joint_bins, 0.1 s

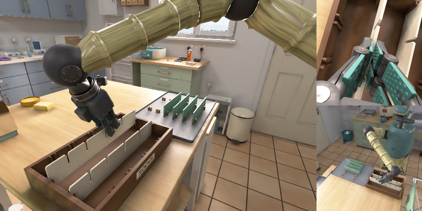R joints 121 2 57 82 114 91 150, 769 74 947, 5 -46 -88, -99 -11 0, 4. Torso joints 511. Camera 401 371 1226, 50 -76 -41, -83 -56 3

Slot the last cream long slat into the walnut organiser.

128 128 128 128 128 128 128 0 128
